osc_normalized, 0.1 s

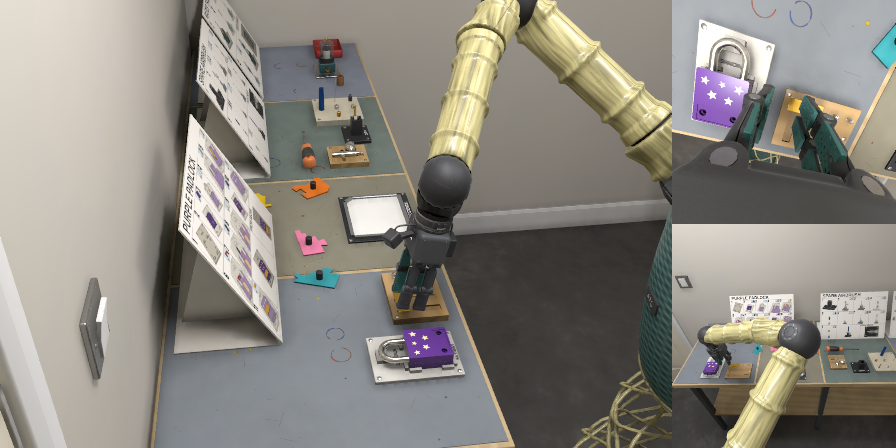R 636 31 76, 20 5 -98, 19 -98 -1, 36. Base. Camera 679 1081 930, 7 -83 -56, -100 -8 -1

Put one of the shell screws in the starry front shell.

[0.058, -0.142, 0.007, 0.020, -0.087, 0.001, 0.61, 0.000, 0.000, 0.000]
